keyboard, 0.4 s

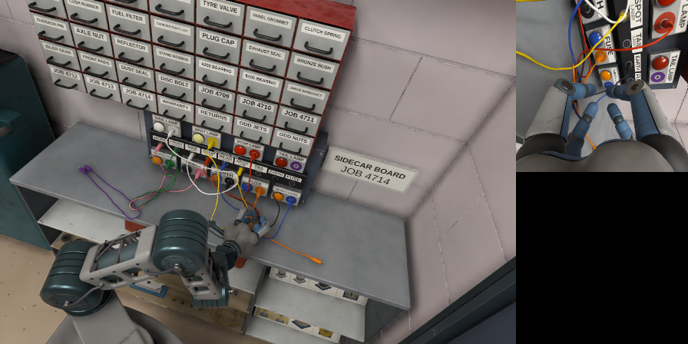R 111 849 634, 44 29 85, 82 -52 -24, 34, tips 0 -26 157, 22 0 157, 0 27 158, -22 0 157. Base. Camera 1644, 10 70 71, 99 -14 0

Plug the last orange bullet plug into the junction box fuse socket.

> d41 r21 s23 k3 e14 j29 x1
